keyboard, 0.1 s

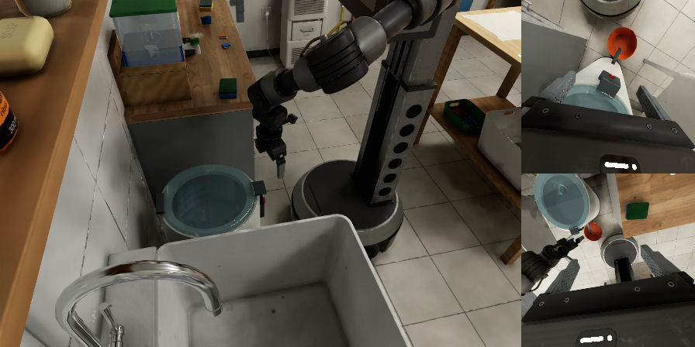R -70 386 1028, 0 100 0, -20 0 98, 110. L 30 779 822, 4 99 14, 44 10 -89, 110. Camera 1050, 0 71 70, 100 1 0

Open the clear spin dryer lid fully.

L> a6 r3 s5 k2 e3
